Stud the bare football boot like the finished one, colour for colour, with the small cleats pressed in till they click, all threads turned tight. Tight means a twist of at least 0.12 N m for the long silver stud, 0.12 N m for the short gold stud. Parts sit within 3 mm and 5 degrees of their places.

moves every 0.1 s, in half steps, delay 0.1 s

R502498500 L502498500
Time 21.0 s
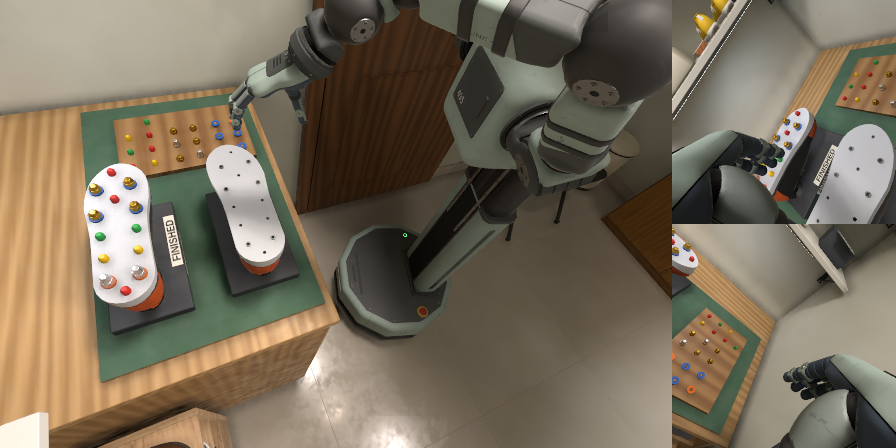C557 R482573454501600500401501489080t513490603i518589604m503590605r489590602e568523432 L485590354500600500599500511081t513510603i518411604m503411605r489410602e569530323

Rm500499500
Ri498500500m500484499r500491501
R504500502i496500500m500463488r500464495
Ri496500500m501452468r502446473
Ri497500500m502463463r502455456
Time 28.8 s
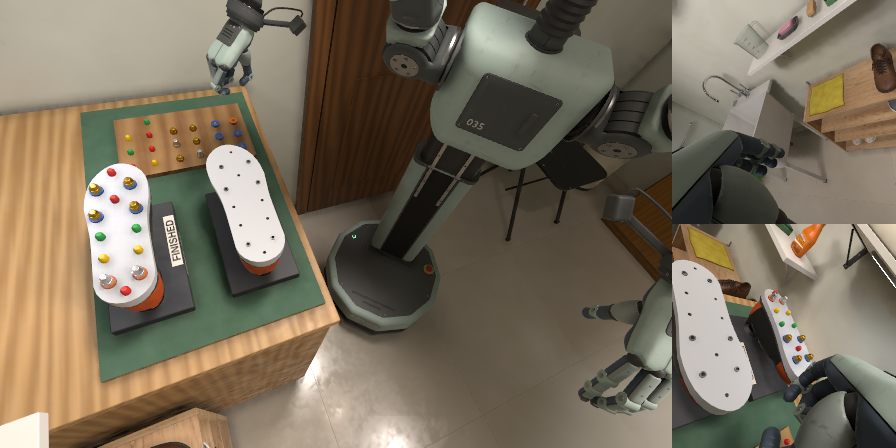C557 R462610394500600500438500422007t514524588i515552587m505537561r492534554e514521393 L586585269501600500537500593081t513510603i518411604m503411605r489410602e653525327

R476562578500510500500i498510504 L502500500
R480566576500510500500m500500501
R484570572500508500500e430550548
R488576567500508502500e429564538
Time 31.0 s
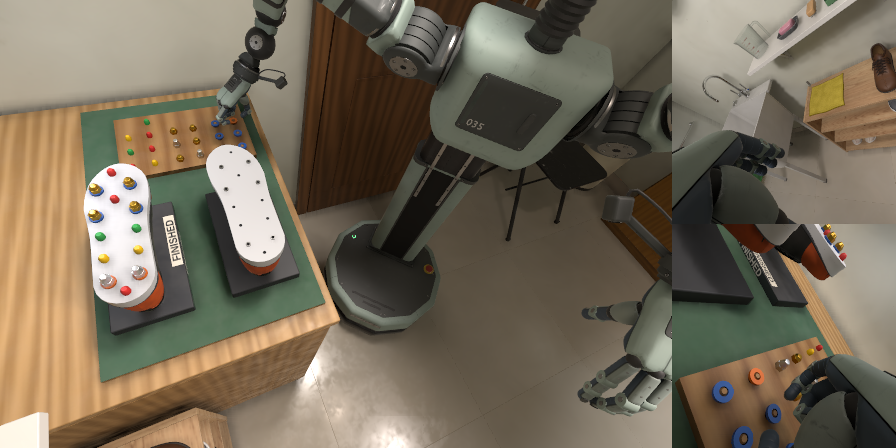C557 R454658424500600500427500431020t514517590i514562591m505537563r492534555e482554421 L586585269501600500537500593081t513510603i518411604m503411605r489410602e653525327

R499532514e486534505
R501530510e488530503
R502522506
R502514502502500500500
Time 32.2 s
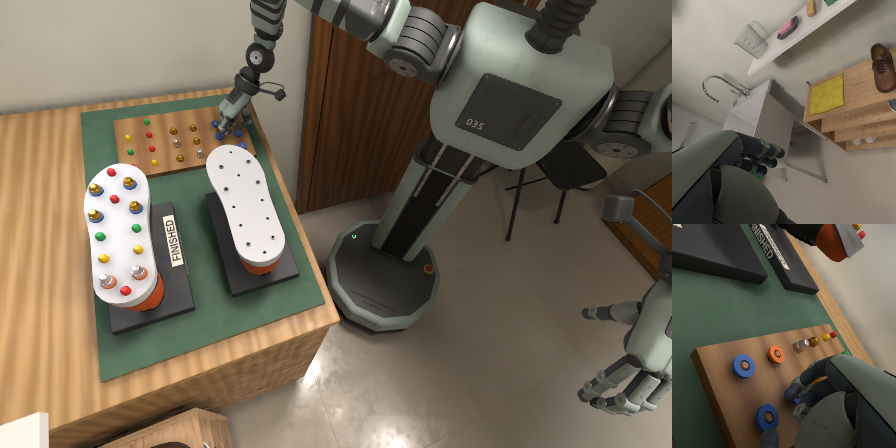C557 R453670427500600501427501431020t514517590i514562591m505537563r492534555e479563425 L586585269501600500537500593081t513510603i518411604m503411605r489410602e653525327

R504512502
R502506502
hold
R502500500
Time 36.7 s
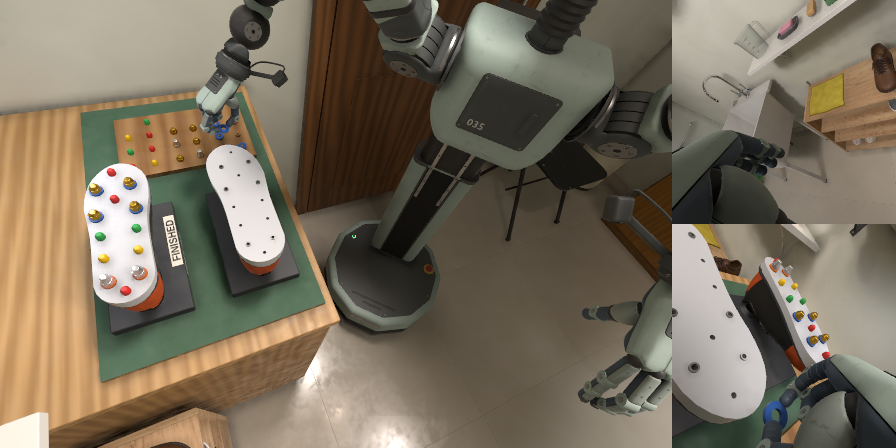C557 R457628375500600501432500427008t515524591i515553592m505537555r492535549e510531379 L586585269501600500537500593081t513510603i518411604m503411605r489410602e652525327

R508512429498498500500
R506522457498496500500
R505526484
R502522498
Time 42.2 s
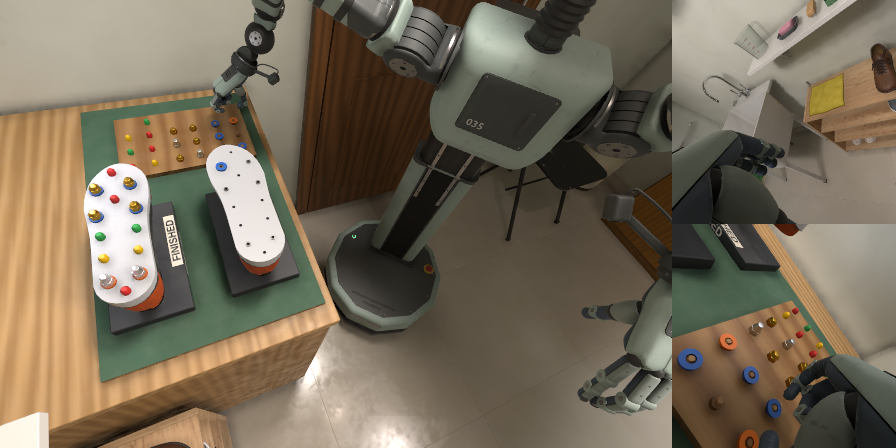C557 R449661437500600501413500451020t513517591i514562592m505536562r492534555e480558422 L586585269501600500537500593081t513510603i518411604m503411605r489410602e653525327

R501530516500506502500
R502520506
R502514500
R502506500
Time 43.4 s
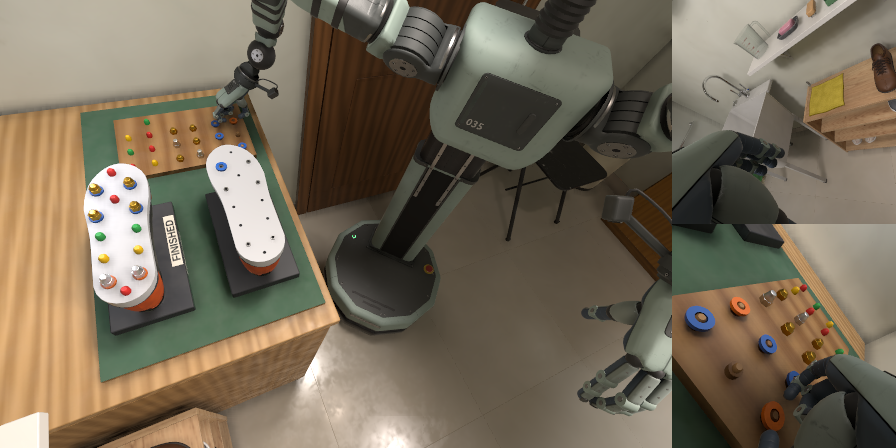C557 R448672439499600501412500453020t513517591i514562592m505536562r492534555e479566427 L586585269501600500537500593081t513510603i518411604m503411605r489410602e653525327

hold
hold
R504498500t500502500i500498500
Rt501505500i500495500
Ri500495500
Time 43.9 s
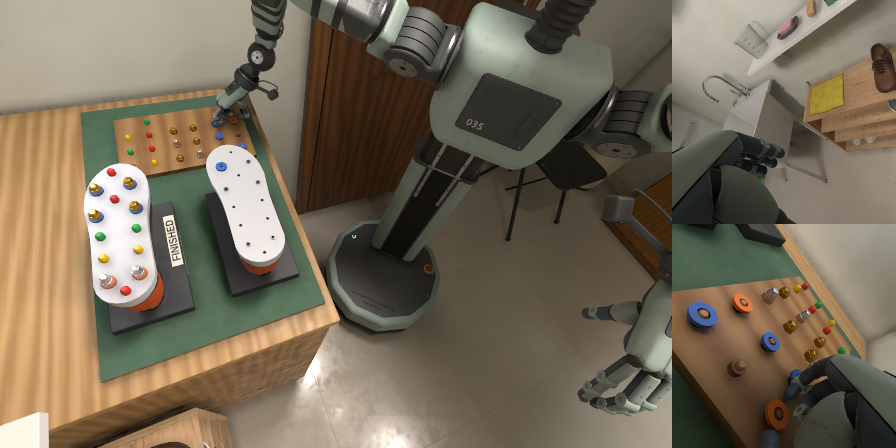C557 R448672438499600501412500453019t513517591i514561592m505536562r492534555e479566428 L586585269501600500537500593081t513510603i518411604m503411605r489410602e653525327

Ri501495500
Rt500502500i500495500
Rt500502500i501495500
Rt500502500i500495500
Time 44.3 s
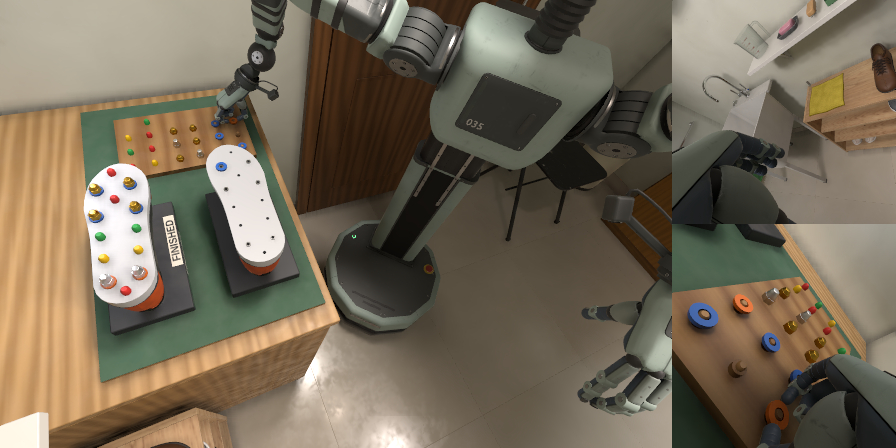C557 R448672438499600501412500453011t514522591i514555592m505536562r492534555e479566428 L586585269501600500537500593081t513510603i518411604m503411605r489410602e653525327

Rt500500499i500499500
Rt500501499i500498498r500500499
Rt500503498i501496497m500500498r500500497
Rm500500497
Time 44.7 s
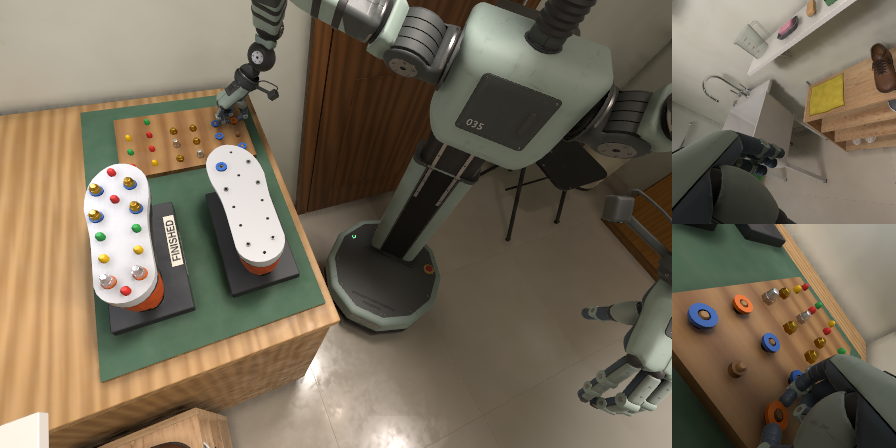C557 R449672438499600501412500453010t514522590i515553592m505536562r492534555e479566428 L586585269501600500537500593081t513510603i518411604m503411605r489410602e653525327

Rt501503499i501496499
Rm500500497r500500498
Rm500500497r500500498
Rt500502499r500500498
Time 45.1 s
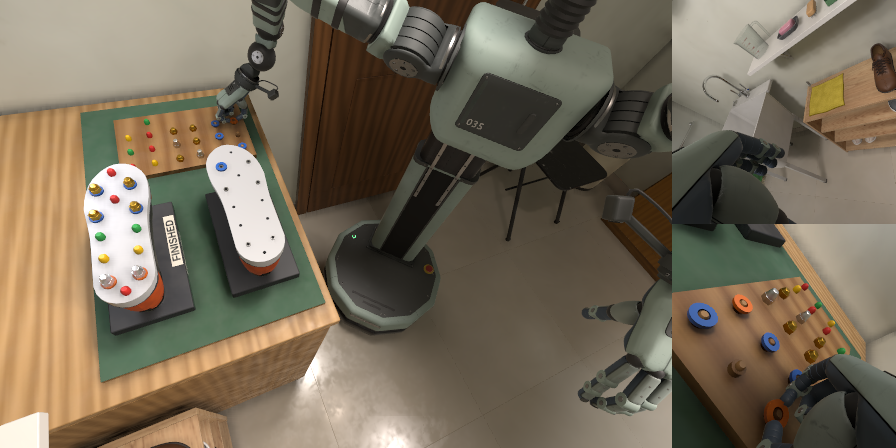C557 R449672439499600501412500453008t515524590i515552591m505536558r492534552e479566427 L586585269501600500537500593081t513510603i518411604m503411605r489410602e653525327

hold
R502498500m500501498r500501498
R502494500
R502488500
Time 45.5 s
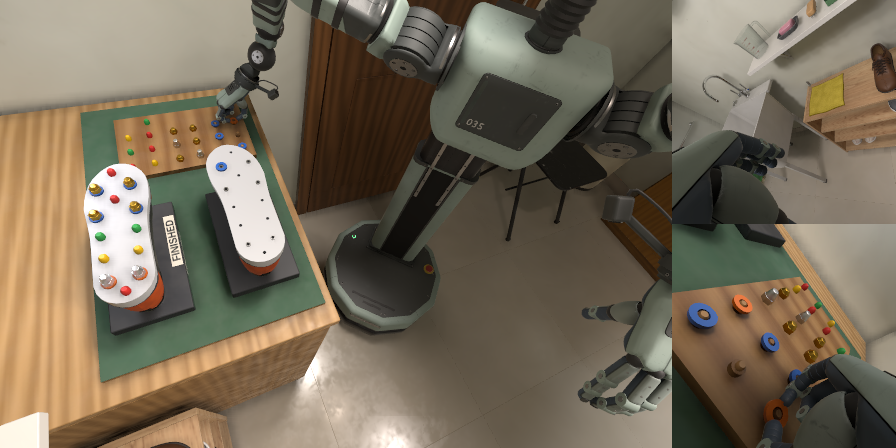C557 R448671438500600501412500453008t515524590i515552591m505537555r492535549e479566427 L586585269501600500537500593081t513510603i518411604m503411605r489410602e652525327

R502482502
R502478502500500500500
R502480502
R502488502
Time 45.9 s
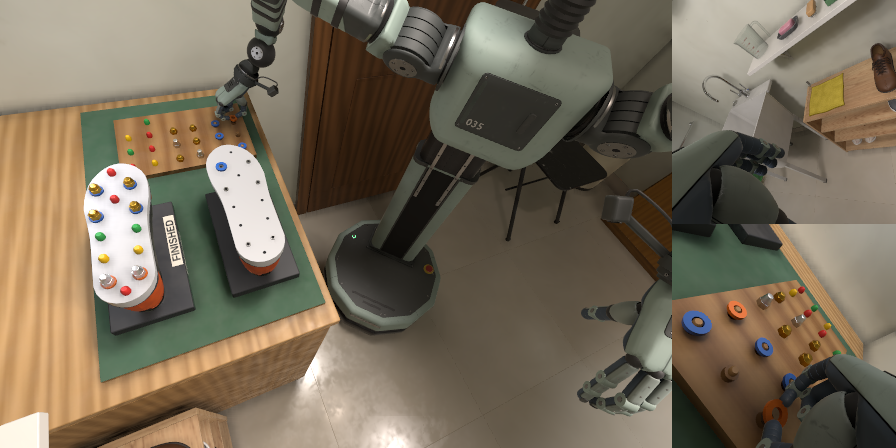C557 R448667438500600501412500453008t515524591i515552591m505537555r492535549e479563425 L586585269501600500537500593081t513510603i518411604m503411605r489410602e653525327

hold
hold
R502484502
R504468498
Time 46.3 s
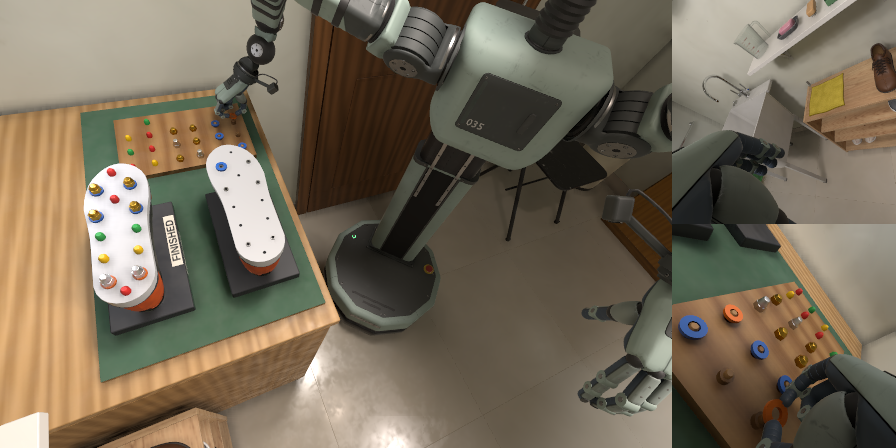C557 R448667438500600501412500453008t515524591i515552591m505537555r492535549e479562425 L586585269501600500537500593081t513510603i518411604m503411605r489410602e653525327

R508458481500498500500
R513452465500494500500
R519446442500488500500
R522442424500484500500
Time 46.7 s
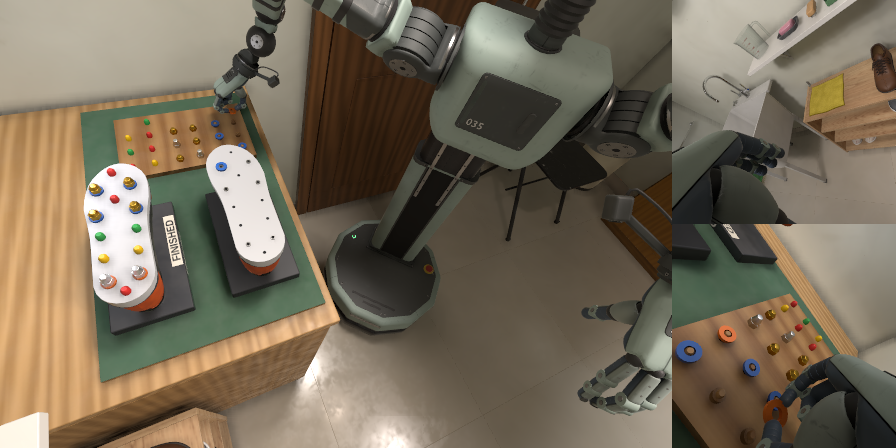C557 R450656430500600501414500449008t515524591i515552591m505537555r492535549e482553416 L586585269501600500537500593081t513510603i518411604m503411605r489410602e653525327

R523442416500480500500
R525442416500478500500
R526438422500476500500
R524434424498476500500
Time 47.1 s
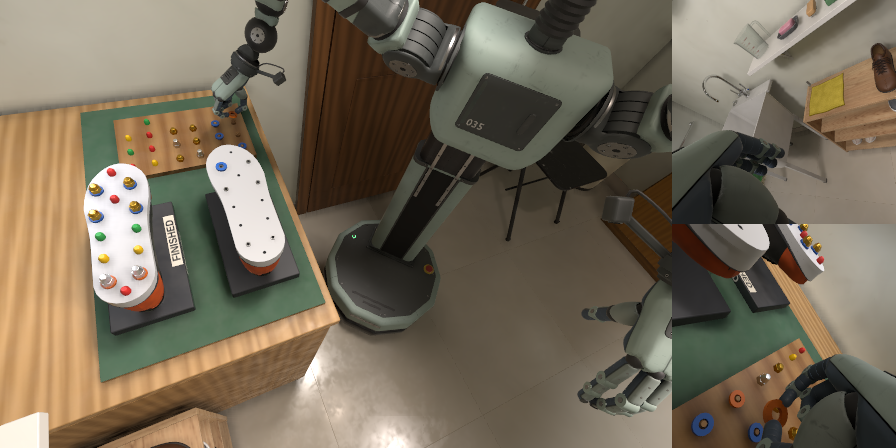C557 R455645414499600501422500438008t515524591i515552591m505537555r492535549e489541402 L586585269501600500537500593081t513510603i518411604m503411605r489410602e653525327

R522432426498476500500
R522434424500478498500
R523446418500478498500
R527464409500476500500
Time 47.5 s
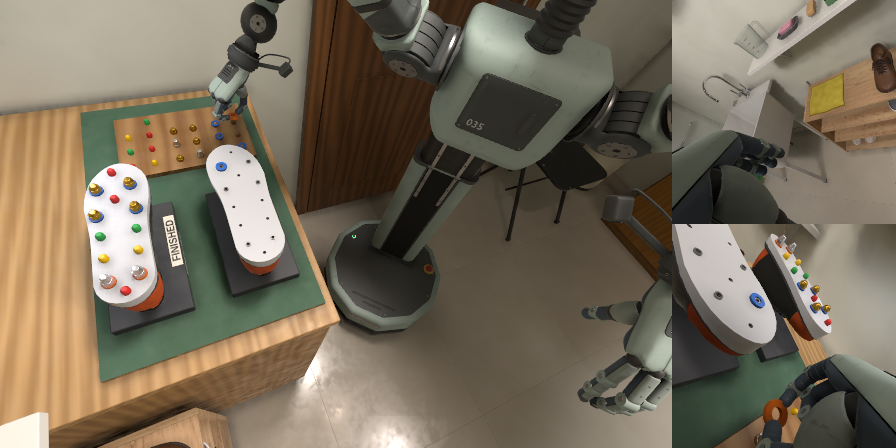C557 R459631396500600501434501425008t515524591i515552591m505537555r492535549e502532389 L586585269501600500537500593081t513510603i518411604m503411605r489410602e653525327

R526482405500476500500
R526492402500478500500
R528496401498478500500
R528498401498476500500
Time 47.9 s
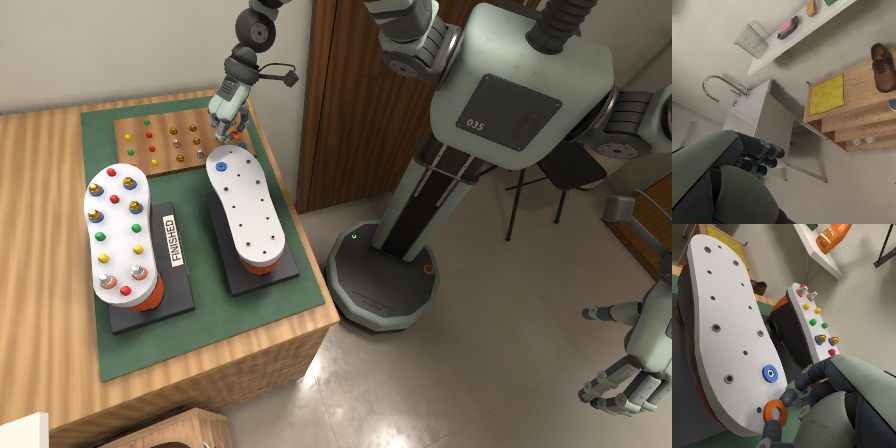C557 R464628374500600501448501414008t515524591i515552591m505537555r492535549e511531377 L586585269501600500537500593081t513510603i518411604m503411605r489410602e652525327

R526498402500476502500
R528498401500478502500
R528498401498478500500
R526496402498478500500
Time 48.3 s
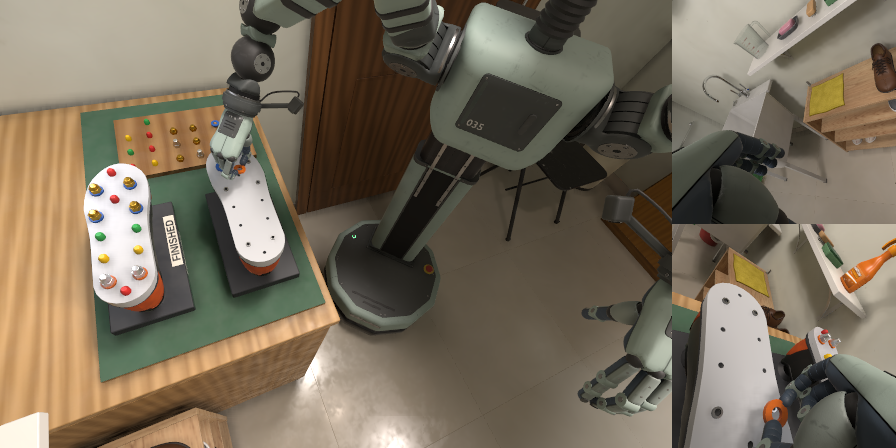C557 R471628349500600501467501406008t515524591i515552591m505537555r492535549e520533368 L586585269501600500537500593081t513510603i518411604m503411605r489410602e653525328

R526496402500476500500
R526500403500476500500
R523508418498478500500e509528467
R519518436498478500500
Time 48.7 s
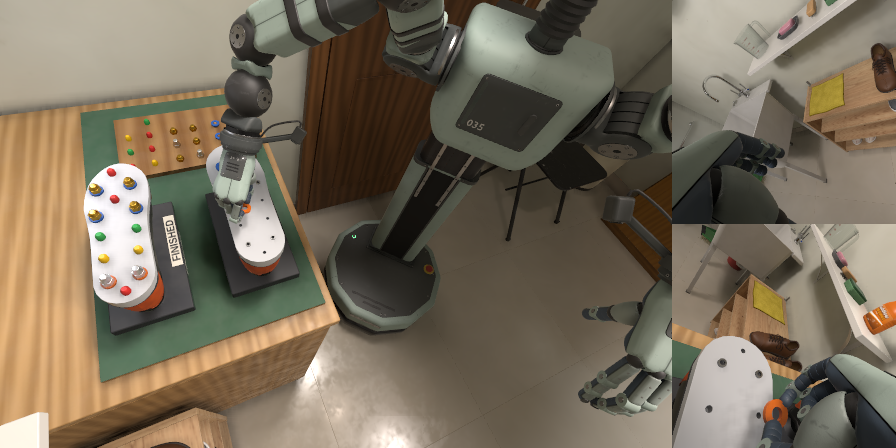C557 R476628330500600501482501402008t515524591i515552591m505537555r492535549e524537360 L586585269501600500537500593081t513510603i518411604m503411605r489410602e653525328

R511524463498480502500
R503526486498484500500
R502522498500490500500
R500516502500496500500
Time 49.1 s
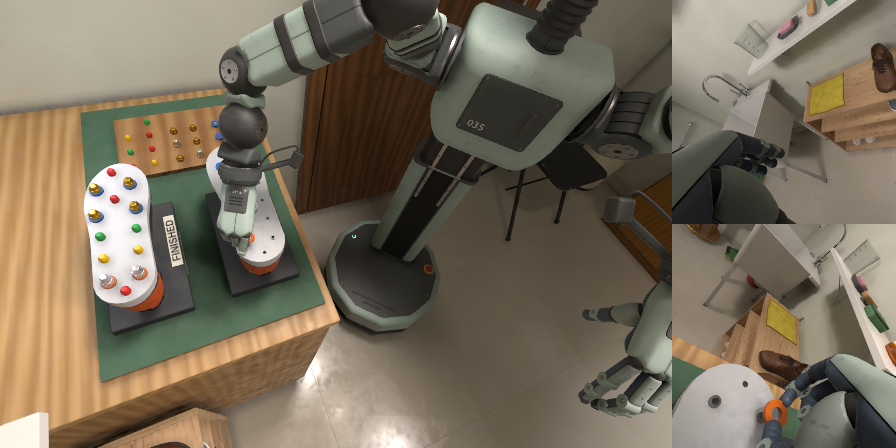C557 R478634322500600501496501400008t515524591i515552591m505537555r492535549e521542358 L586585269501600500537500593081t513510603i518411604m503411605r489410602e653525328

hold
hold
hold
R502498504
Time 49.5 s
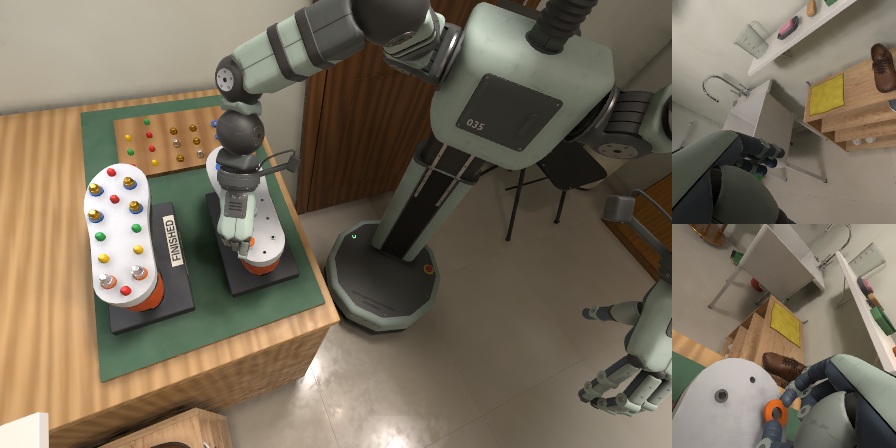C557 R477636322500600501497501400008t515524591i515552591m505537555r492535549e521543358 L586585269501600500537500593081t513510603i518411604m503411605r489410602e653525328

hold
R502502502
R502504502
R502506502
R502504502
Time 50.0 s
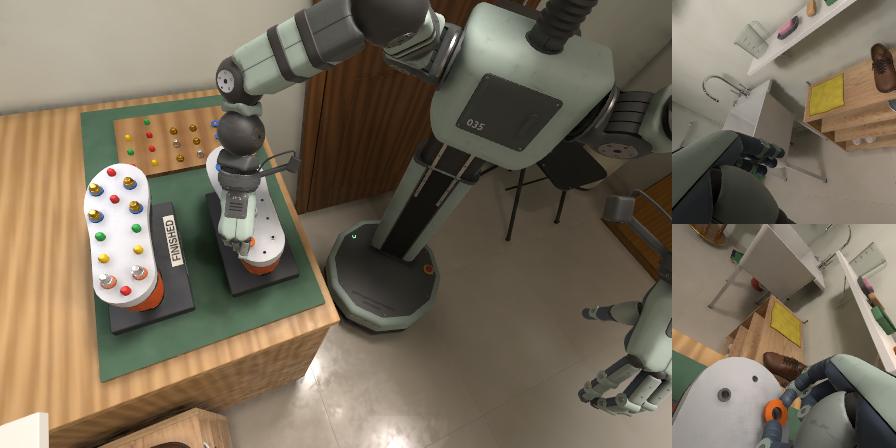C557 R477637322500600501497501400008t515524591i515552591m505537555r492535549e520543357 L586585269501600500537500593081t513510603i518411604m503411605r489410602e653525328

R502504502
R502504502
hold
hold
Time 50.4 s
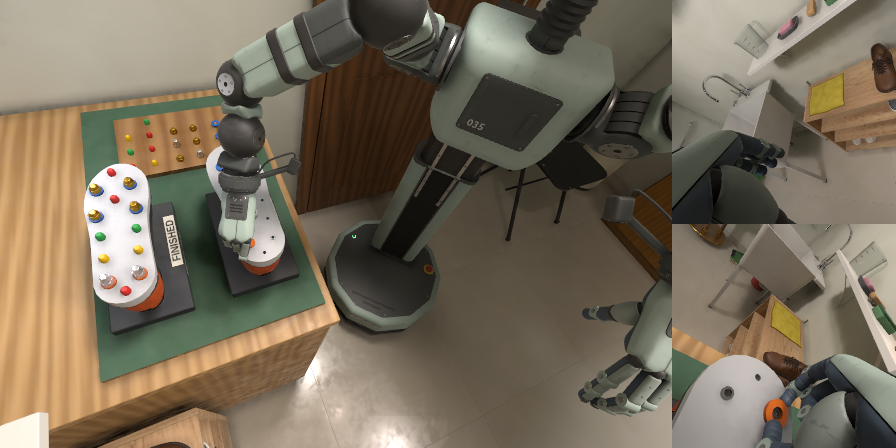C557 R477637322500600501497500400008t515524590i515552591m505537555r492535549e520544357 L586585269501600500537500593081t513510603i518411604m503411605r489410602e653525327

R502500502t500501499i500498500
Rt500500501i500499500
Rt500499500i500501500
hold
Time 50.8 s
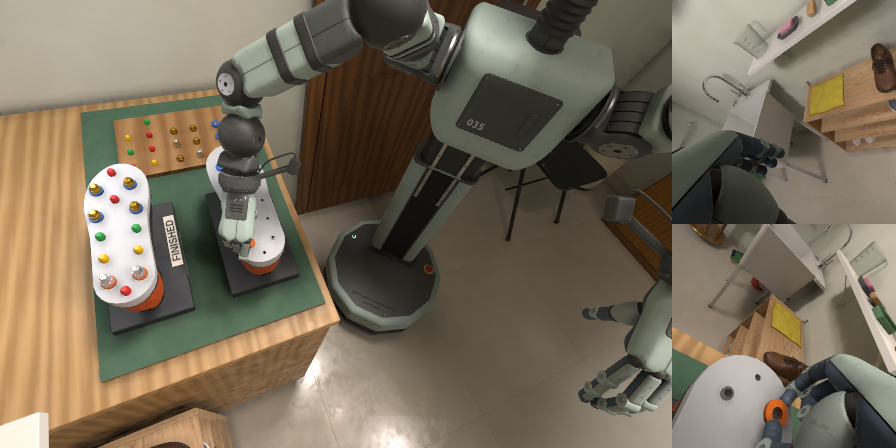C557 R478637322500600501497501400009t515524590i515553592m505537555r492535549e520544357 L586585269501600500537500593081t513510603i518411604m503411605r489410602e653525327

Rt500498500i500501500
Rt500498500i500502500
Rt499494501i499506500
Rt499493500i499509500m500499504r500499503
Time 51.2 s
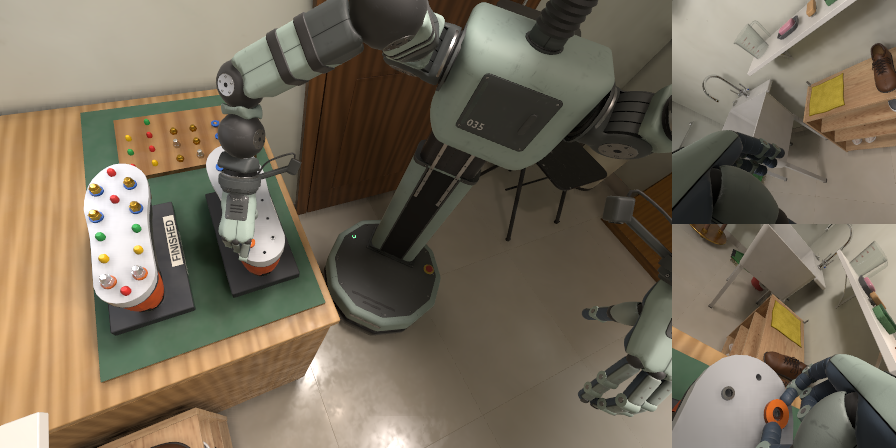C557 R478638322500600501497501400013t515521591i515555592m505537555r492535549e520544357 L586585269501600500537500593081t513510603i518411604m503411605r489410602e653525327

R502494502t499495500i499506500m500500505r500499505
R502490502t499499500m500500505
R502486502t500501500m500500504r500500504
R500486502t500501500
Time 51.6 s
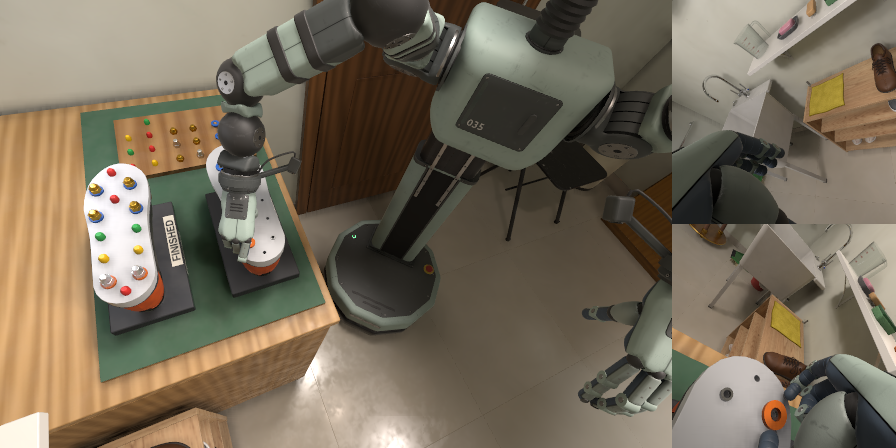C557 R478636322500600501497501400020t513517591i514561592m505537560r492534554e521543358 L586585269501600500537500593081t513510603i518411604m503411605r489410602e653525328

R500490502m500500502
hold
R502498502
hold
R502500502
R502506502
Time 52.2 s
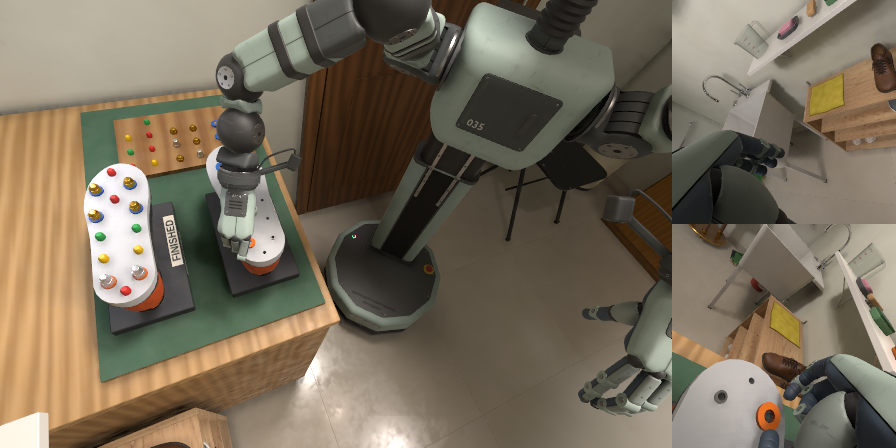C557 R477635322500600501497501400019t514517591i514561592m505537562r492534555e521542358 L586585269501600500537500593081t513510603i518411604m503411605r489410602e653525328

R504510502
R504510500
R502508500
hold
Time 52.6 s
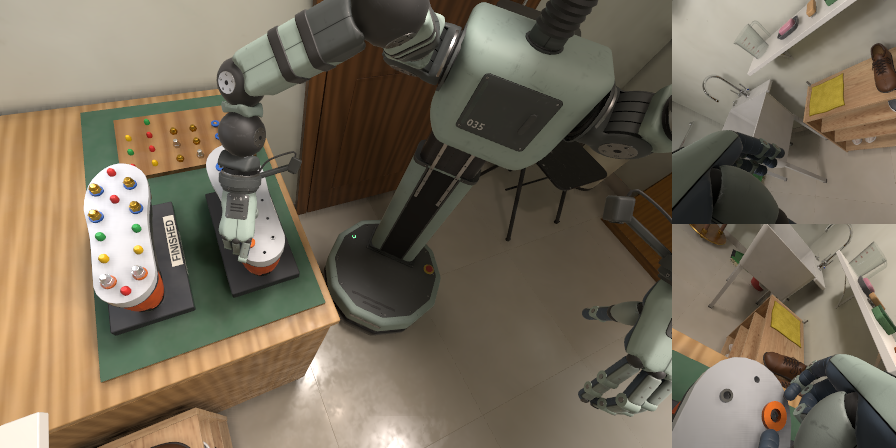C557 R478637322500600501497501400019t514517591i514561592m505537562r492534555e520544357 L586585269501600500537500593081t513510603i518411604m503411605r489410602e653525328

hold
Rt500502500i500498500
Rt501505500i500495500
hold
Ri501495500
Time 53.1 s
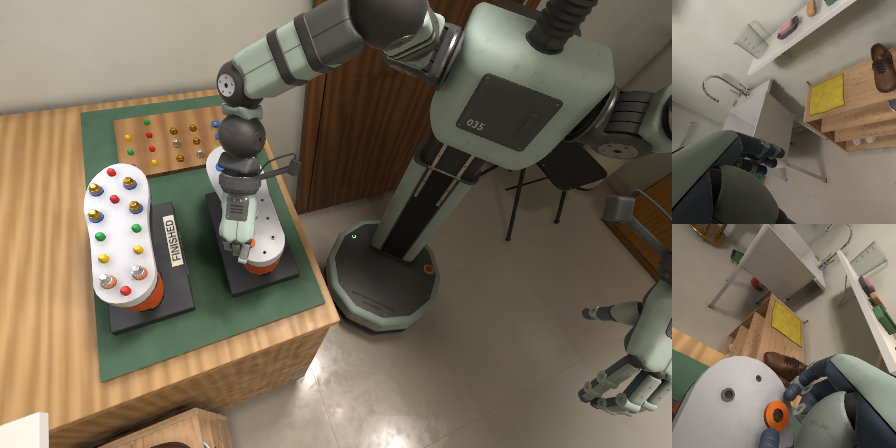C557 R478638322500600501497501400015t514520591i514558592m505537562r492534555e520544357 L586585269501600500537500593081t513510603i518411604m503411605r489410602e653525328

Rt500502500i500495500
Rt500502500i501495500
Rt500502500i500495500
Rt500503500i500495500
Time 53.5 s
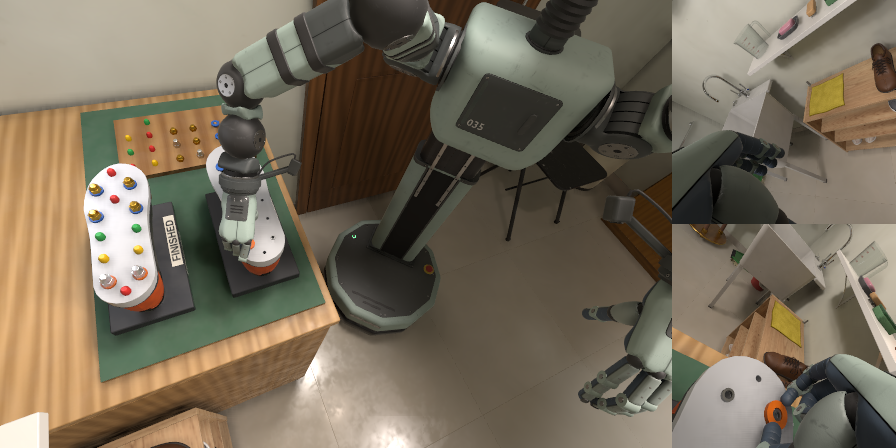C557 R478638322500600501497501400009t514523591i515553592m505537562r492534555e520544357 L586585269501600500537500593081t513510603i518411604m503411605r489410602e653525328

Rt500500499i500498499
Rt500503498i501497498m500500498r500500498
Rm500500497
Rt501504499i501495498r500500497
Rm500500497
Rm500500497r500500498
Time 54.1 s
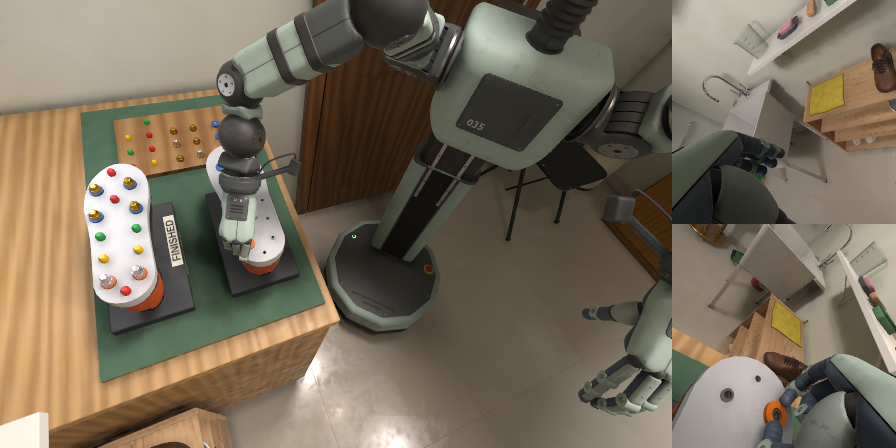C557 R478637322500600501497501400008t514524590i515553592m505537559r492534553e520544357 L586585269501600500537500593081t513510603i518411604m503411605r489410602e653525328

Rr500500498
Rt500502499i500496498
Rt500501500i500499500m500500501r500500501
R502498502t500499500i500501500
